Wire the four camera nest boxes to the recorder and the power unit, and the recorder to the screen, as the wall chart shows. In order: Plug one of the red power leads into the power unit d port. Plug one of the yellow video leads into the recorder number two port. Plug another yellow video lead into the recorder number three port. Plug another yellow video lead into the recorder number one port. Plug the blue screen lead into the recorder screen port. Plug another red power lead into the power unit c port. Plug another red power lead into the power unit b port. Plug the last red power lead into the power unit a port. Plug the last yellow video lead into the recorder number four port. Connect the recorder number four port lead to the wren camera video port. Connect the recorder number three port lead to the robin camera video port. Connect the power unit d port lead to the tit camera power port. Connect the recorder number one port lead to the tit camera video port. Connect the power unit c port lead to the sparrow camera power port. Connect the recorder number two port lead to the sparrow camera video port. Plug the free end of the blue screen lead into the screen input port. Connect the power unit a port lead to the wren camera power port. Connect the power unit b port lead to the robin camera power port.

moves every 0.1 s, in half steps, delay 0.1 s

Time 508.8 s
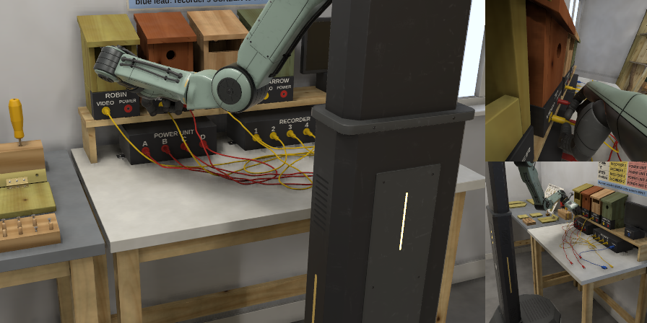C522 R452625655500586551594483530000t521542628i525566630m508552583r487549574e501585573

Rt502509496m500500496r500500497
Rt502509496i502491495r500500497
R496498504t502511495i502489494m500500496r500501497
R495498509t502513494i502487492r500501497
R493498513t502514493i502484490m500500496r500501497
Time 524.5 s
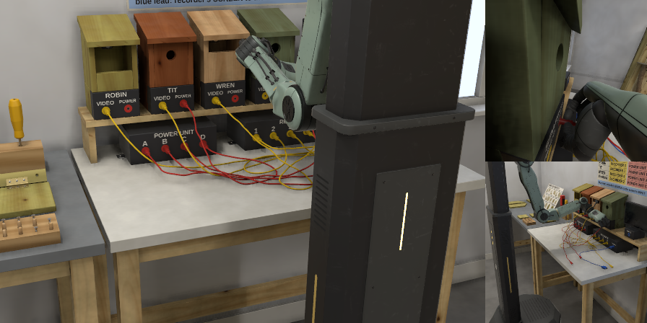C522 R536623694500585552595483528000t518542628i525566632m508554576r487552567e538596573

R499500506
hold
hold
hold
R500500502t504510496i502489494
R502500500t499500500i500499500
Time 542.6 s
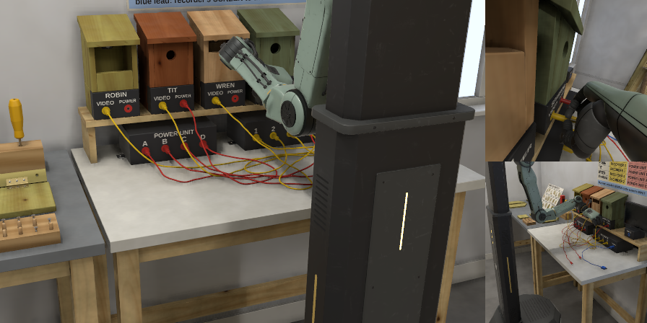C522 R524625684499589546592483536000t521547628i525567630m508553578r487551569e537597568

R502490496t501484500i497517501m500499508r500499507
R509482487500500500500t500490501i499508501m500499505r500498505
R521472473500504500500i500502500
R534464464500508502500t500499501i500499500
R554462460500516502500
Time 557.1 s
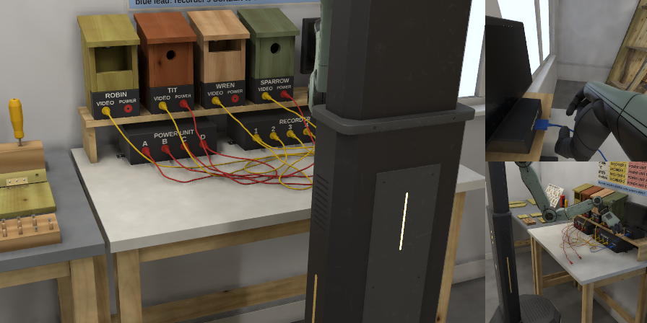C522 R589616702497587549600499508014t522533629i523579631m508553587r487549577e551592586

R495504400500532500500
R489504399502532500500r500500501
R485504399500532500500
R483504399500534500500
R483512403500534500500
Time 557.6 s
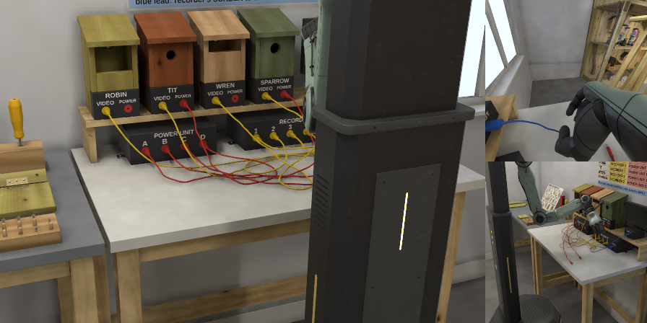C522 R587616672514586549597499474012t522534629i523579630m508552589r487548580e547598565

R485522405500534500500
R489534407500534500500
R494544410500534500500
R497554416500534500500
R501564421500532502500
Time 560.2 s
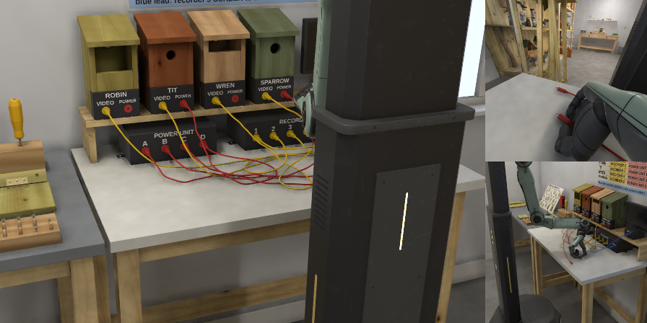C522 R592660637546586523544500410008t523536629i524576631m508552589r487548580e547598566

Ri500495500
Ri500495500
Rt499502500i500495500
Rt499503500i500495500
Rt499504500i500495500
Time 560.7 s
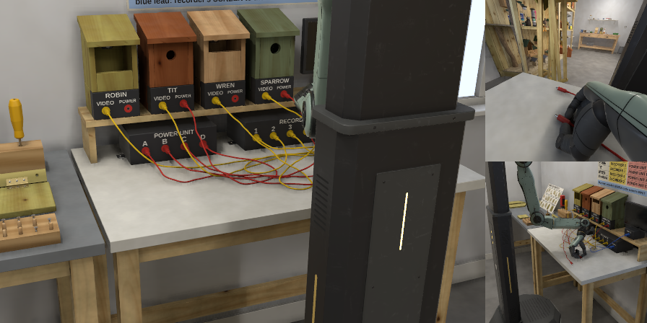C522 R592660637546586523544501410003t523539629i524569631m508552589r487548580e547598566

Rt499501499i500499499
Rt500504498i501496497m500500497r500500497
Rt501508496i502493495m500500496r500500496
hold
Rt500509497i501492496m500500496r500500496
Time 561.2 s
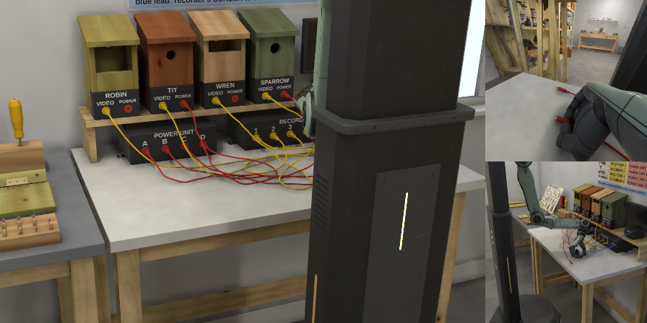C522 R592660637546586523544500410000t523541627i525566630m508552586r487548577e547598566

Rm500500496
R500496498m500500496r500500497
R500488496t501508497m500500496r500501497
R497474492500494500500t501507498i501493497m500500496r500501497
R492462487500490500500t501504499i501495498m500500496r500501497
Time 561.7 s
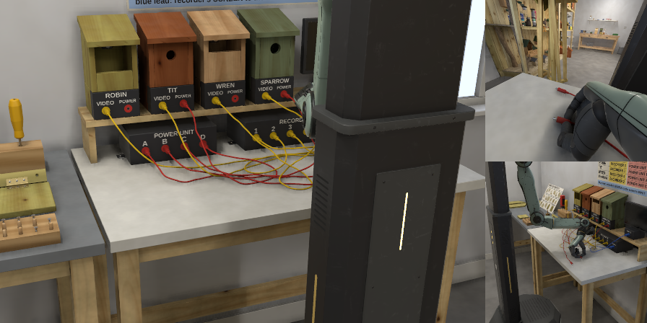C522 R592658636546586523544500410000t522542627i525566630m508552580r487549572e547598563

R489454477500484498500t501503499i501496498m500501497r500501497
R487452471500478498500t502504498i501495497
R489462473502480500500t502505498i501494497m500502499r500501498
R492476481500484500500t501507497i501493496m500501499r500502499
R495488491500490498500t501508497
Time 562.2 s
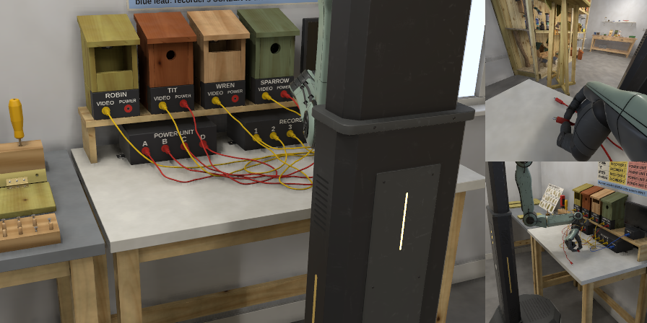C522 R588647630541586530558501419000t523541628i525566630m508554576r487551568e547599549

R498494496t501507497
R500498498500498500500t501503499i501496498
hold
hold
R498484500500494500500
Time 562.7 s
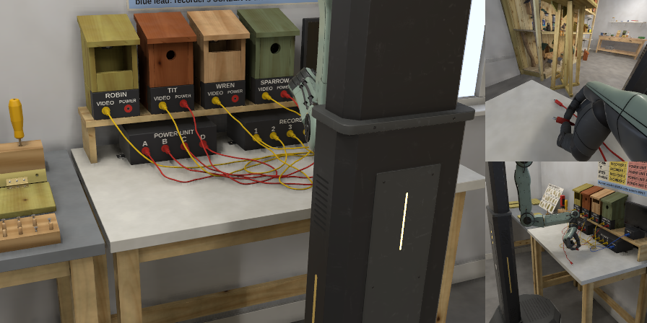C522 R588645629540586532562500421000t522541628i525566630m508554576r487552568e547599547

R493466505500484500500
R481450512502476502500
R468440522502470502500
R457436531500466502500t501504499
R448436540500466502500t502505498i501495497
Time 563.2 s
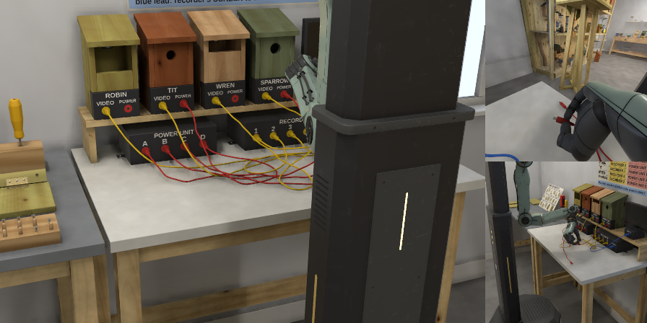C522 R583635632533586539574502433000t522541628i525566630m508554576r487552568e547599543

R443438545502466502500t502507498i501494497
R439442547502468502500t502508497i501493496
R435446548500468502500i501492495
R433452546500466502500t502509496i502491495
R429460544502466504500i502491495
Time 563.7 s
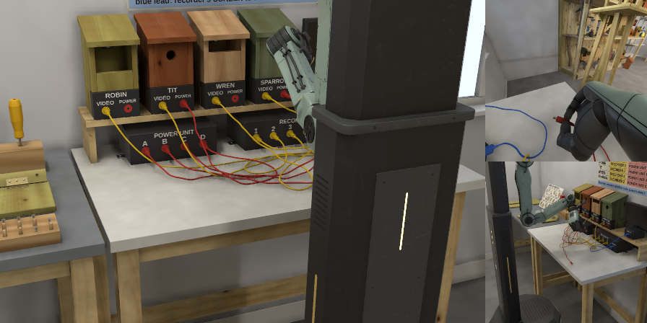C522 R567618645518586547591503460000t523542628i525566630m508554576r487552568e547599549

R426468543502466504500t502510496i502490495
R426476541500464504500
R424486537500464504500
R421494533500466502500
R417500532500466502500
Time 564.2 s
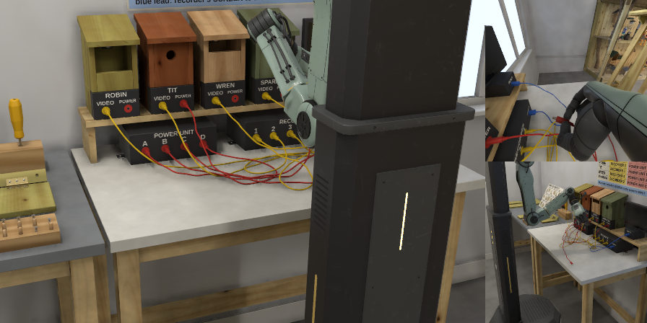C522 R543610658498586551600506495000t523542628i525566631m508554576r487552568e544599556

R413508530500468504500
R410514522498472504500
R407522513498480502500
R408532508500486502500
R418542521500486504500
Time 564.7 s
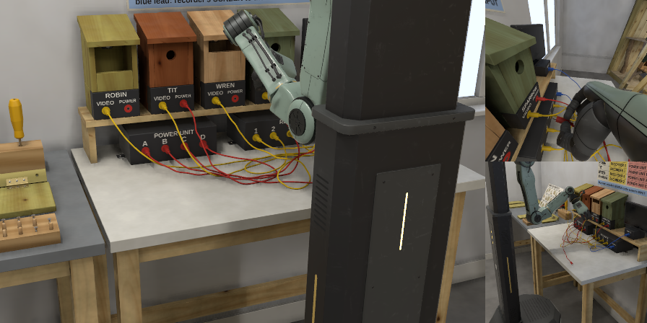C522 R520613664485587548598507518000t523542628i525566631m508554576r487552568e540598560

R430546536500484504500
R450540542500482502500
R470528540498484502500
R487516528498490502500
R496508515500494502500
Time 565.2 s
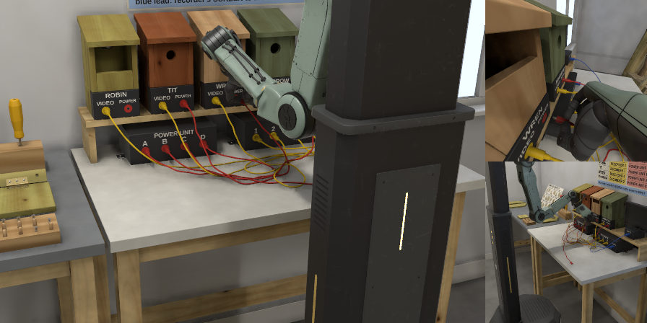C522 R503623673478587545594508532000t523542628i525566631m508554576r487552568e535597566

R501504506t502509496i501491495
Rt502505498i501494497
Rt502504498i501495497
hold
Ri500495497
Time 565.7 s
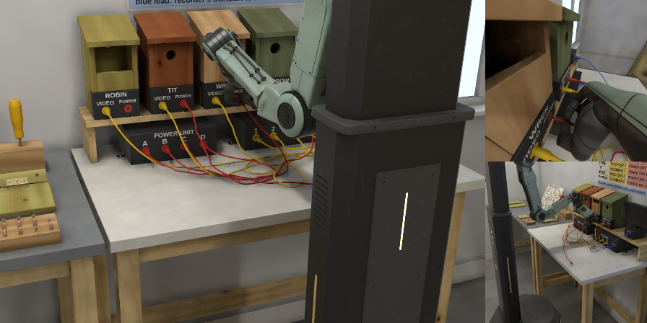C522 R502624675476586544593509535000t523541629i525566631m508554576r487552568e535597567

hold
hold
R500498504498496498500
R501496508494492499500
R499498506494494499500
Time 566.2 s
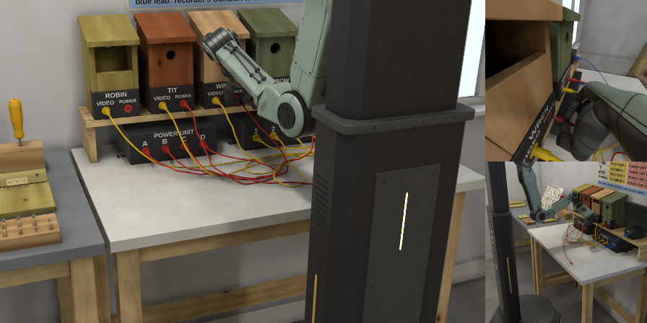C522 R502624675475587543593508537000t524541628i525566631m508554576r487552568e535597567

R498500504
R498500504
R499498506
R497498506
hold
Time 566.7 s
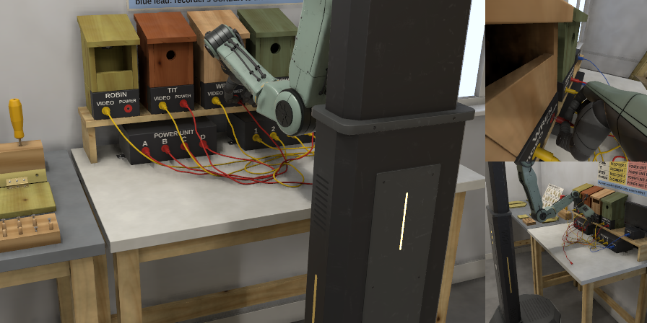C522 R501624677475588540592509538000t524541628i525566631m508554576r487552568e534596569

Rt501506498i501494497
Rt501507497i501493496
Rt501508497
Rt501509496i502491495
R498500502t501510496
Rt501511495i502490494
Rt501513494i502488493
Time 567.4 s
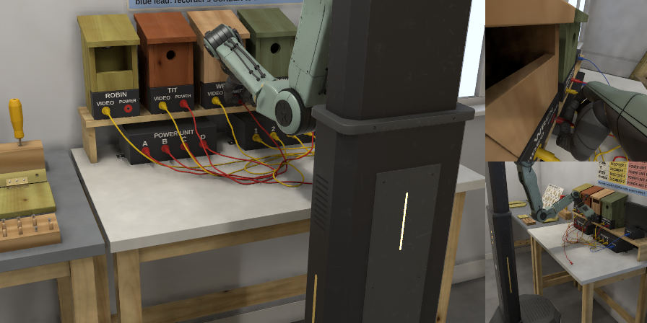C522 R501624677475588540592509538000t524541629i525566631m508554576r487552568e534596569

R496498504t503519490i504482488m500500501r500499500
R497498506t503520489i504481487
R495498511t503521489
R494498515i505480487
R492498517
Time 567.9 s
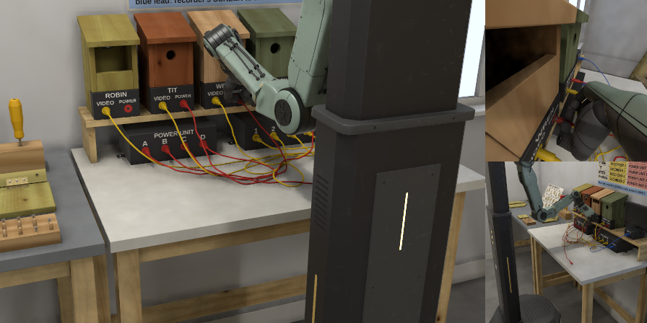C522 R501624677475588540592509538000t523542629i525566631m508554576r487551568e533596570

R492498519
R492498519
R492498519
R493500513
Rt504520489m500500499r500501500
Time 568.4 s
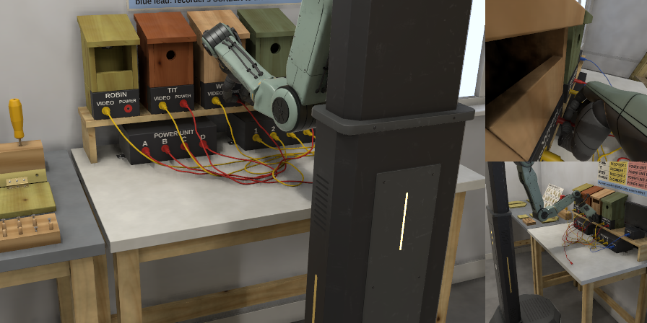C522 R500624679475588540592509538000t521542628i525566632m508554576r487551568e532595572

R495498509
R497498506
hold
hold
hold
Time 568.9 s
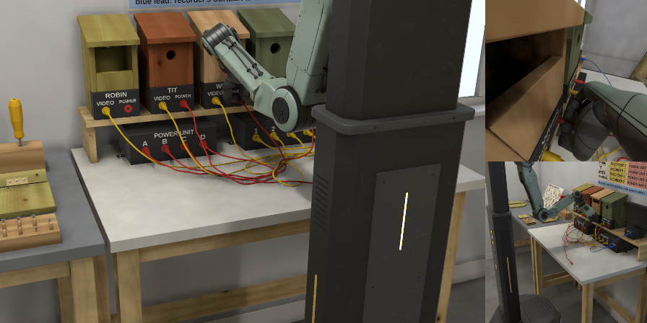C522 R500624679475588540592509538000t521542628i525566632m508554576r487552568e532595571

R498500504t502511495i502489494
R500500502t500501500i500499500
Rt500499500i500501500
R500498500
R500494498t500499500i500501500
R503490494t500499500i500501500
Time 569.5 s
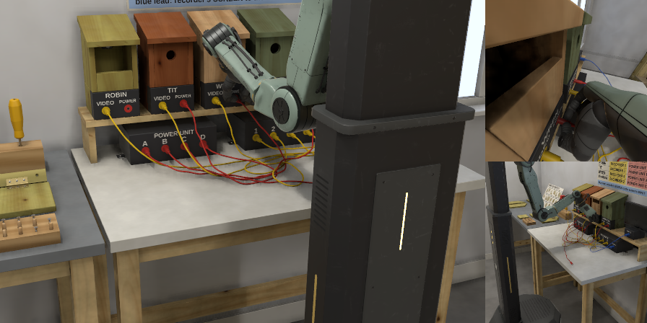C522 R500623679475588540592509538001t521541629i524567632m508554576r487552568e532595571

R508484479t500495500i499505500m500500501r500500501
R512482466t501492501i499510499m500499506r500498505
R514488464t501492500i499510499m500499507r500499506
R513496470t501496500m500500507r500499506
R508502483t501500499m499500507r500499506
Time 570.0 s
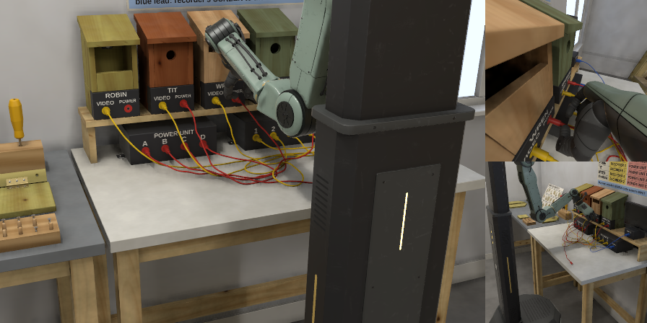C522 R503619672475588541592509538013t521533629i523578631m508553582r487551573e536597565

Rm499499506r500498505
Rt500501500m500499505r500498504
Rm500500502
Rm500500501
R500490498e502490498
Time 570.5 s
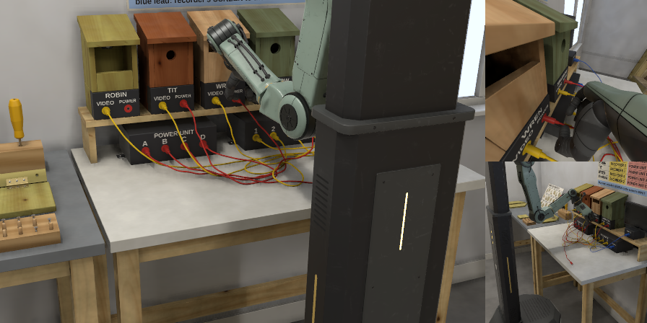C522 R504620671475588540592509538013t522534629i523579631m508552589r487548579e536597565

R500472500e502472498
R500460500e502460498
R500460500e502458498
R500468500e502466498
R500482500e502482498
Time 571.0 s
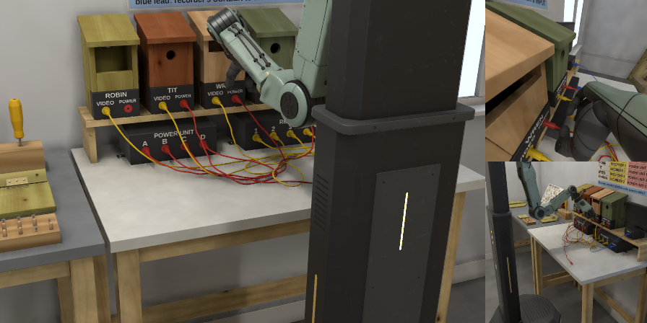C522 R504611671475588540592509538012t522534629i523579631m508552589r487548579e536588565

hold
hold
hold
hold
R507500489502506498500
R520500480503514494500
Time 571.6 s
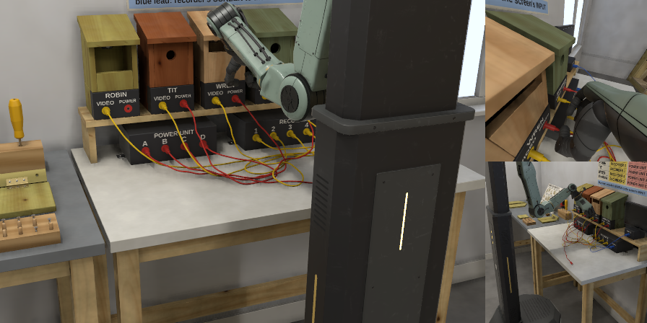C522 R504610671475588540592509538012t522534629i523579631m508552589r487548579e536587565

R544506481504524496500
R569512486502534500500
R583516491500536504500
R590516494499536506500
R595510489500538504500
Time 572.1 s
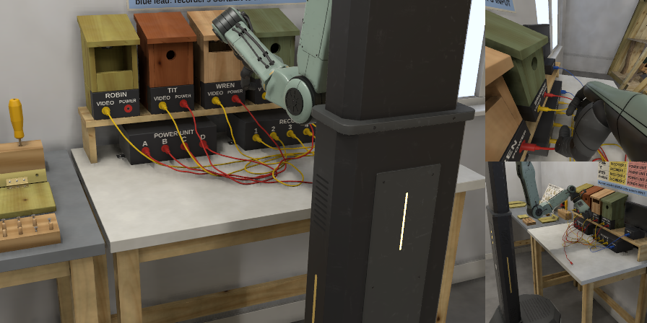C522 R521613666488587547599508511012t522534629i523579631m508552589r487548579e540588561

R596504481500538500500
R595500471500538496500
R595498465499538492500
R590504460497538492500
R587514452497538494500
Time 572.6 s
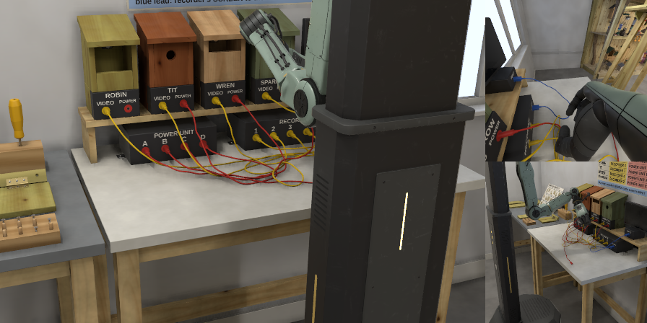C522 R548613659506587549597507476012t522534629i523579631m508552589r487548579e544588558

R580524445500538496500
R576532441500538496500
R573538437500536498500
R569542438500536498500
R567546436500538498500
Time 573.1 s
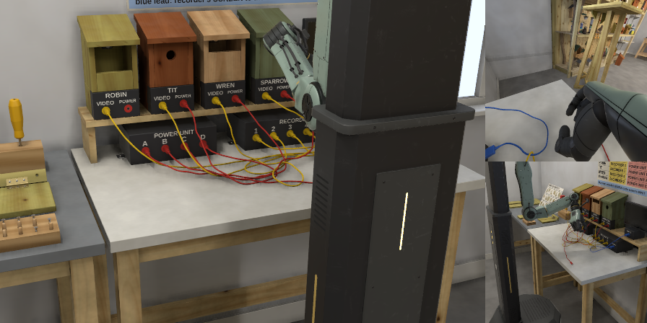C522 R571622642524587543583505444012t522534629i523579631m508552589r487548579e547589549

R565550436500538500500
R561550439500538500500
R560550443500538498500
R557550451500536496500
R552552458498536496500
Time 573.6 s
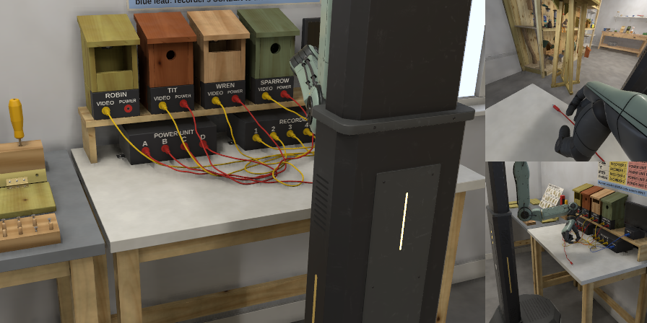C522 R587634626537587534560505420012t522534629i523579631m508552589r487548579e547589544

R545552467498538496500
R540548477496536496500
R529540487496530496500
R517530494496522496500
R510518499498514498500
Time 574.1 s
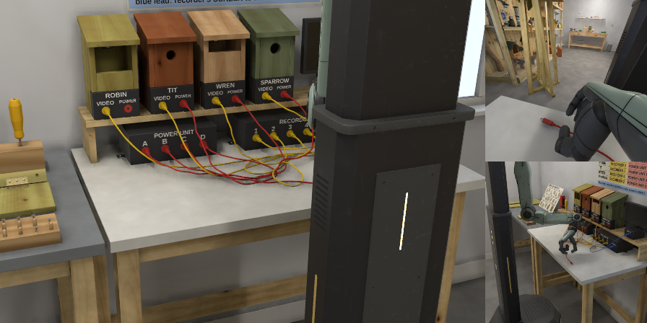C522 R600649617549586516529501404012t522534629i523579631m508552589r487548579e548589553

R506508499498506500500
R502502500
R500500500500500500500
hold
hold
R513506505
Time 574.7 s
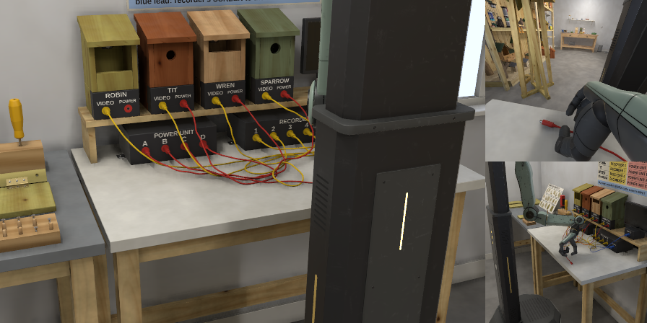C522 R601650617550586513525500403012t522534629i523579631m508552589r487548579e548589555

R527512507
R539522510
R544528511
R531526509
R515522504
